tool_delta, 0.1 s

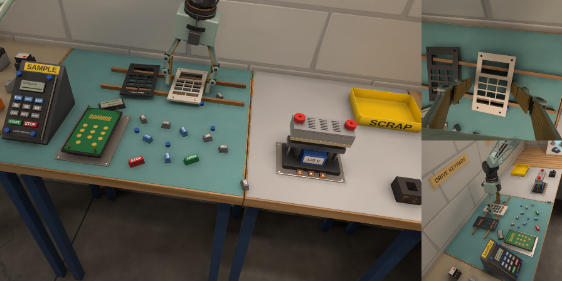R -32 639 923, -11 99 1, 99 11 -12, 119. Camera 669, 5 70 71, 100 -6 0

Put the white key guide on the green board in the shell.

R500499491496500500500
